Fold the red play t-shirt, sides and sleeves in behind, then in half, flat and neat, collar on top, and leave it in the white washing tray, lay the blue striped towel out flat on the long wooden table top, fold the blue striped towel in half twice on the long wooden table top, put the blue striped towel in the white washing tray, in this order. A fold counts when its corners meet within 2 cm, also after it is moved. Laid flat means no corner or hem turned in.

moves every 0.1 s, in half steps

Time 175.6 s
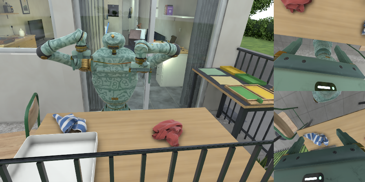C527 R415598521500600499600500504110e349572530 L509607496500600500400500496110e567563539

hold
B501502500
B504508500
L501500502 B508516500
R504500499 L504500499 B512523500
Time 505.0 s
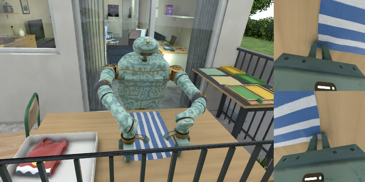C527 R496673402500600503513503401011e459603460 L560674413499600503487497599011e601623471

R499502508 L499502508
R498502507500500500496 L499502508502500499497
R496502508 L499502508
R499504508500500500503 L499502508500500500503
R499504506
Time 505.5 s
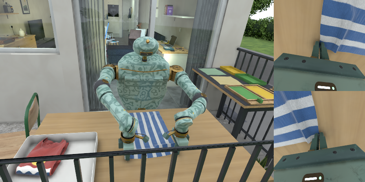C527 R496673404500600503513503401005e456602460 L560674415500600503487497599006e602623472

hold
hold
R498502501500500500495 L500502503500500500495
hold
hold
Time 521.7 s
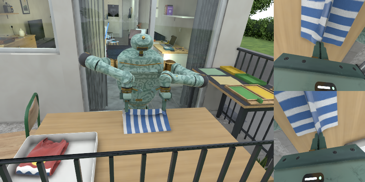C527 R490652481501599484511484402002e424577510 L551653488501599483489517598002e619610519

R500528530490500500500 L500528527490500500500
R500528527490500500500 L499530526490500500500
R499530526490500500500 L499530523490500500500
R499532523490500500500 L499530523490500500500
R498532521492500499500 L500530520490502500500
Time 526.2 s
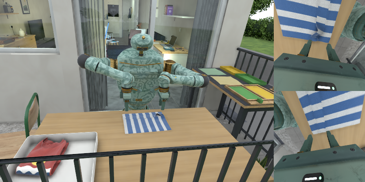C527 R489656497500600499511500401048e422579510 L550657503499600500489500599051e620610520

hold
L500500500
hold
hold
L498500487502500499486
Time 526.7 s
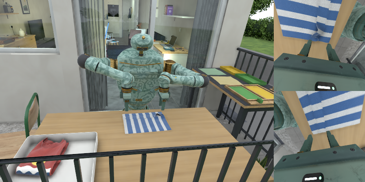C527 R489656497500600499511500401048e422579510 L550657502500600500489500599051e621610521

L494502472504500499473
L492504459504500499500
L491506454506500501487
L491508457506500501500
L491508464506500501500
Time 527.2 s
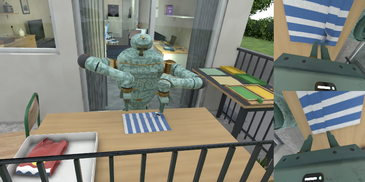C527 R489656497500600499511499401048e422579510 L548659491500600506489494599011e615612517

L493514473507500500500e479518488
L494520482508500501496
L496528488508500501500
L496532491508500501495
L495530494509500498500
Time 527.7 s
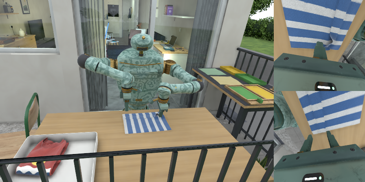C527 R489656497500600499511499401048e422579510 L547666487499599515489485598000e611617515

L496526498507500500500
L496520508506500501500
L496514518506498501500
L496510525504500499500
L497506530503500500500
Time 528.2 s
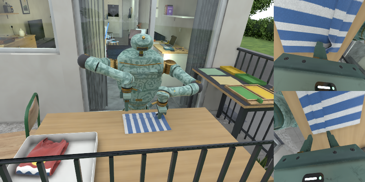C527 R489656497500600499511499401048e422579510 L546670490499598520489480597000e609620515

L495502531
L496500528
L496500528499500498500
L495498531497500500500
L495498531497500500500
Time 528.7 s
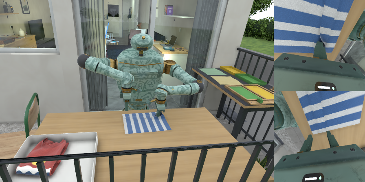C527 R489656497500600500511500401048e422579510 L544670498499598519489481598000e612620516

L497498530497500500500
L497498530496500501500
L496498528496500501500
L496500525497500500500
L497500522497500500500
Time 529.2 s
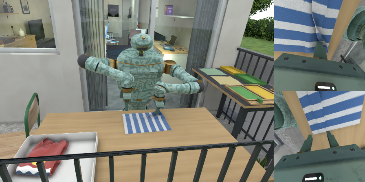C527 R489656497500600500511500401048e422579510 L544670505499599515489485598000e614620517

L499498518497500500500
L499498516
Le500508503
hold
hold
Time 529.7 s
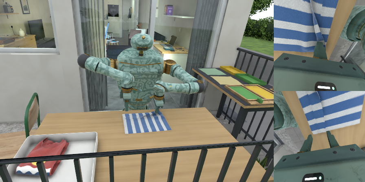C527 R489656497500600499511499401048e422579510 L543670508499599514489486598000e614620518

hold
R486500501 L493496488498500504500
R470500500 L485492473499500508500
R454498499 L480490465499500513500
R446498497 L478492464499498513500
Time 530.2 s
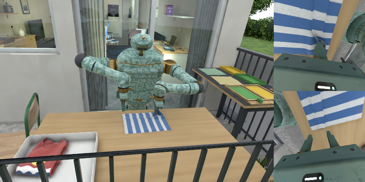C527 R482656496500600499511499401048e417579512 L540669502493599514490485598000e613622517

R439498498 L479496468499498513500
R436498497 L477500472498500511500
R432498498501500502500 L475502476498500511500
R433498497 L475502479501498512500
R440498499 L475502483501498512500
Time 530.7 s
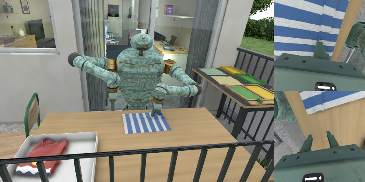C527 R465656495500600500512500401048e403581522 L534669495482597514490484598000e610625516

R447498499 L475502489500500510500
R456498498 L474504499502500509500
R464500499 L471504504503500510500
R481498501 L470502507502500509500
L471502511
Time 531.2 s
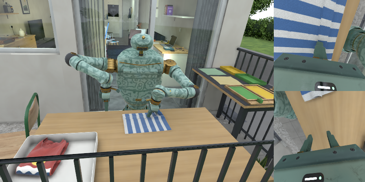C527 R456656495500600500512500401048e395582529 L527670495475595516492481598000e606629516

L475500513500500503500
L478500514
L479498515
L477498517
R500500500 L479498518498500501500
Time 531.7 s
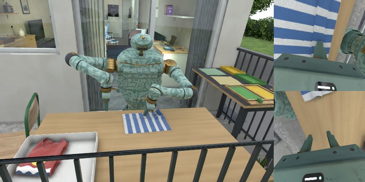C527 R457655495500600500512500401048e395582529 L520670499474595516492482598000e603630514

L481500519497498500500
L481500519
L481498519497500500500
L485498516e489510498
L487498512498500501500e490510497
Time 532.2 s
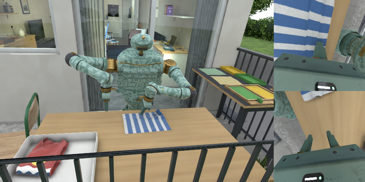C527 R456656495500600500512500401048e395582528 L516670503474596514491484598000e599631513

Re503494500 L488500511e493504498
L490500510e493500498
hold
hold
hold
hold
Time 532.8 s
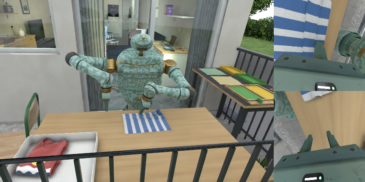C527 R457656495500600500512500401048e396582528 L514671505473595513491484598000e598631513

L510484493498500497500
L521470485498500494500
L531468478500500493500
L535472474501500492500
L544484468501502492500
